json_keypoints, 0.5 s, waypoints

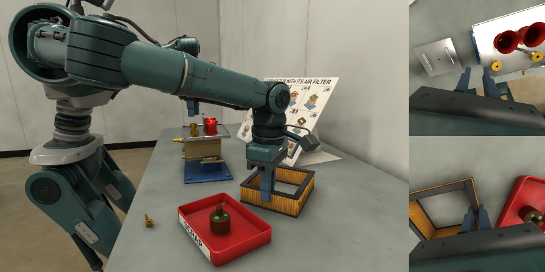R 503 -368 36, 0 1 -100, -64 -77 -1, 12. L 363 -18 172, 1 -1 -100, -47 -89 0, 28. Base. Camera 342 -826 295, 6 97 -25, 100 -8 -5
{"right": {"points": [503.1, -369.7, 156.3, 512.9, -356.4, 36.4, 492.7, -380.6, 36.3]}, "left": {"points": [361.6, -17.2, 291.8, 351.8, -39.4, 171.8, 374.3, 3.3, 171.8]}, "base": [0.0, 0.0, 0.000]}

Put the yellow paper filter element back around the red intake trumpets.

{"right": {"points": [474.4, -323.2, 295.7, 479.2, -309.0, 175.7, 467.9, -335.2, 175.6]}, "left": {"points": [381.0, 153.8, 208.9, 379.1, 128.8, 89.0, 383.5, 176.9, 88.7]}}
